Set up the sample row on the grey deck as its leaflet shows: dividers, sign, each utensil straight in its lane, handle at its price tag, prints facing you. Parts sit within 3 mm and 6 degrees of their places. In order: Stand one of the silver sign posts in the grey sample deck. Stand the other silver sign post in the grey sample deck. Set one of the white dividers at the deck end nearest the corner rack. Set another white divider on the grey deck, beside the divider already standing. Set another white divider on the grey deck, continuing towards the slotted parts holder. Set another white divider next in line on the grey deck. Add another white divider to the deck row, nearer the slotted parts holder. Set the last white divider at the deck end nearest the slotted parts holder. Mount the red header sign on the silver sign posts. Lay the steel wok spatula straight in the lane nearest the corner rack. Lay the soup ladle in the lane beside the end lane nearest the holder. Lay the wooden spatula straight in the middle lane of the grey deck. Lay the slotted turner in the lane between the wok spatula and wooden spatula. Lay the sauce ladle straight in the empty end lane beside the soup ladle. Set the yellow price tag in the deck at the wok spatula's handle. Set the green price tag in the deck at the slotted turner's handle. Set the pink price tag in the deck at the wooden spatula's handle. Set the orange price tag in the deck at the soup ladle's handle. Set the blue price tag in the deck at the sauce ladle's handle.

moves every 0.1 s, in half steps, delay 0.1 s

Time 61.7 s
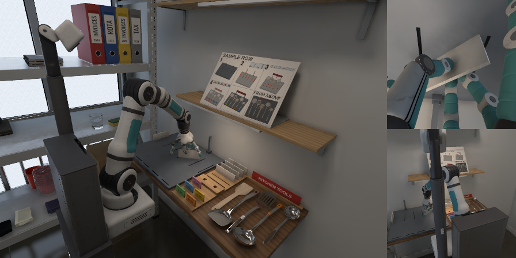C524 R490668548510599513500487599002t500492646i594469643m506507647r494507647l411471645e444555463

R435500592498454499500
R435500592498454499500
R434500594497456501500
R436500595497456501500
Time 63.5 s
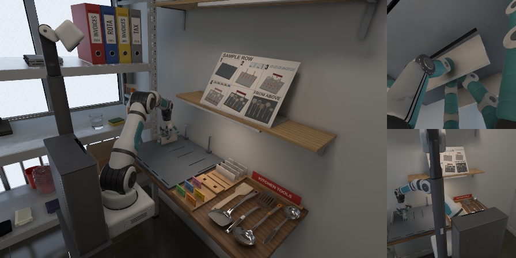C524 R459671595501599511435492575002t500492646i594469643m506507647r494508647l411471645e440576493

hold
R502502492507500499500
R505508487514498499500
R505510487
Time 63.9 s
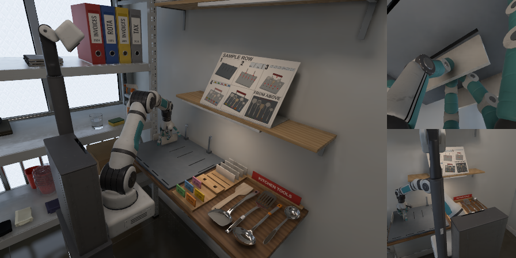C524 R459672594501599515434490575002t500492646i594469643m506507647r494508647l411471645e440575492

R501512494504500500500
R501518498499500502500
R501518498495500504500t500512493m492491493r508491493
R501510498t500504498m497497498r503497498
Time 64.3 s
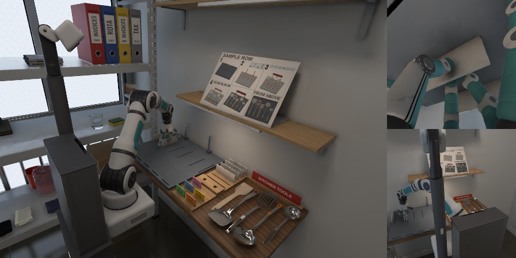C524 R460676594500599516434488574002t500492646i594469643m506508647r494508647l411471645e441574491

Rt500499500m501500500r500501500
hold
Rt500500499m500500499r500500499
Rt500500499m500501499r500500499
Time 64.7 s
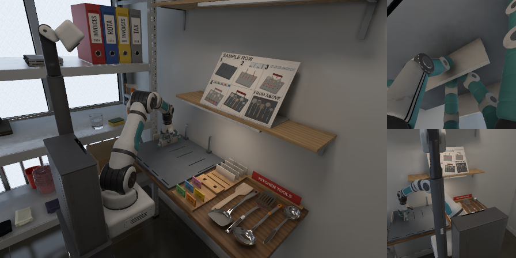C524 R460677594500599516434488574006t500490646i594469643m507509648r493509648l411471645e441575491

Rt500497499m501502499r498502499
Rt500493500i506498496m504505500r497505500l492498496
Rt500493501i510497493m503505500r497504500l487496492
Rt500496501i511497492m502503500l485495491
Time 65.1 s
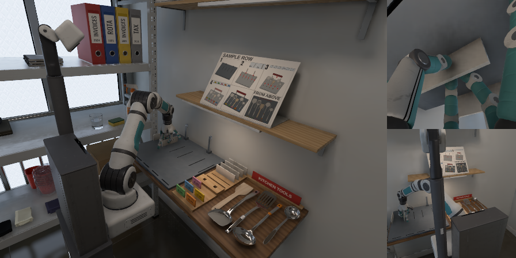C524 R460677594500599516434488574014t500485646i597468641m509512647r491512647l407470643e441575491

Ri511496492l487496491
Ri509497492l490496492
Ri506498494l495498495
Ri504499497
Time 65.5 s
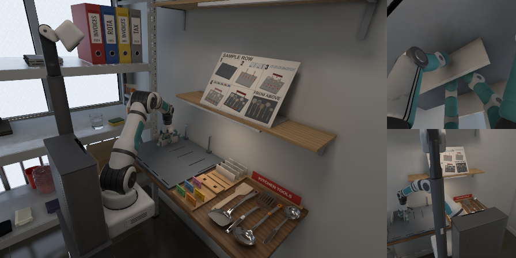C524 R460677594500599516434488574019t500482646i610464632m510514647r490514647l392465633e441575491

Rl496499496
R499494497
R495476493506500494500
R491454488512502486500
R495442476516506484500l498499498
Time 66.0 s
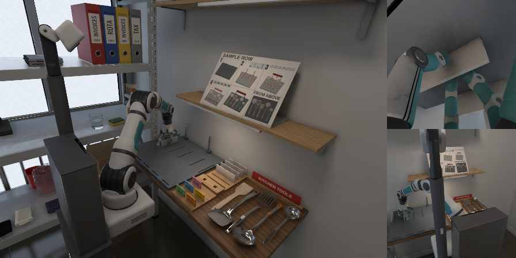C524 R460675594501598517434488574019t500482646i613464629m510514647r490514647l391465633e440573490

R508448465515512485500
R538470443508526493500
R568490423502540501500l496499496
R584500411501546507500
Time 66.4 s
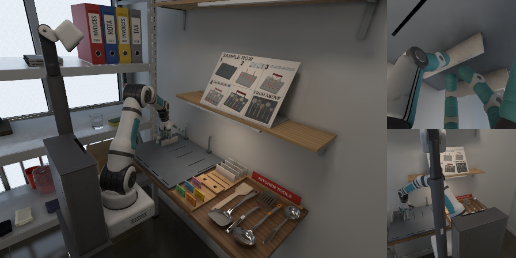C524 R465665584514596525445486582019t500482646i613464629m510514647r490514647l392465633e438561476

R585500408500548509500
R584500407500550509500
R583500409498550508500
R585502410498548508500
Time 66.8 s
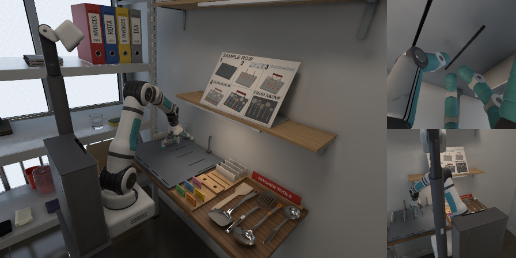C524 R483666565516597521479483596019t500482646i613464629m510514647r490514647l392465633e443557466

R584502411499548506500
R580500418502544505500
R575498427503540504500
R573500435503536502500
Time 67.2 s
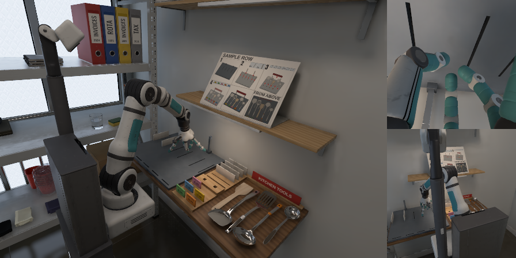C524 R499666548516597516510482598019t500482646i613464629m510514647r490514647l392465633e446555461

R572500441505532498500
R572500441506530497500
R572500441506530497500
R571500443508530498500
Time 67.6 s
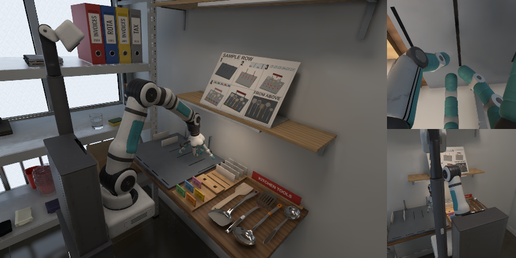C524 R517667534520597515537478590019t500482646i613464629m510514647r490514647l392465633e450554455

R571500443508530498500
R572500444506530497500
R572500444506530497500
R572500444508530498500
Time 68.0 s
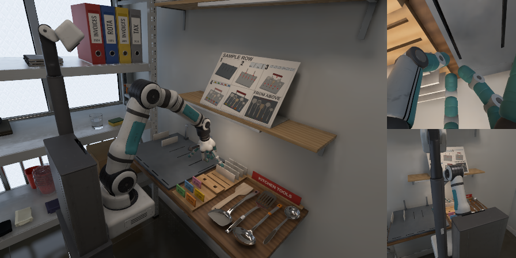C524 R531667523525596516553473580019t500482646i613464629m510514647r490514647l392465633e453554453

R570498445508530498500
R558498452505526498500
R543498464504518497500
R521500479501510498500
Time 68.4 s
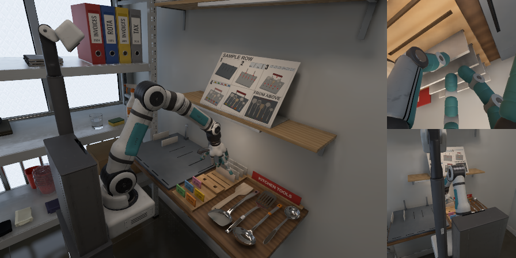C524 R547667511529595515570468564019t500482646i613464629m510514647r490514647l392465633e459555450

hold
R498498499
hold
hold
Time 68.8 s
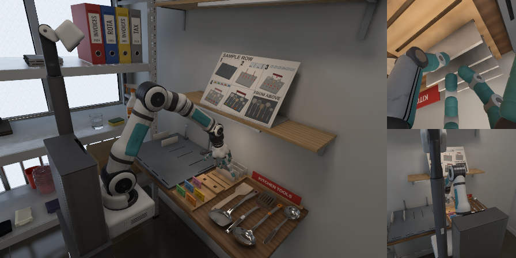C524 R549668510530594514572468562019t500482646i613464629m510514647r490514647l392465633e459555450

hold
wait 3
R500516500
R500534500
R500540500
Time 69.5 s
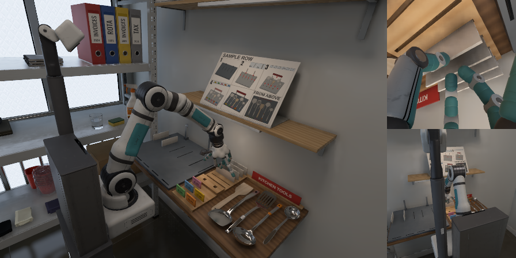C524 R549670510530594514572468562019t500482646i613464629m510514647r490514647l392465633e461556452

R500534500
R501520498
R499506497
hold
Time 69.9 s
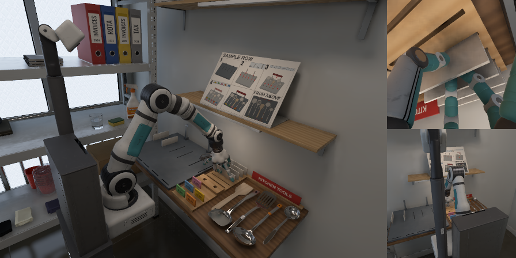C524 R549676511530594514571468562019t500482646i613464629m510514647r490514647l392465633e463558453

Rt500501500m498498500r502498500
Rt500505500m496496500r504496500
Rm496495499r504496499
Rt500505500m496495499r504495499
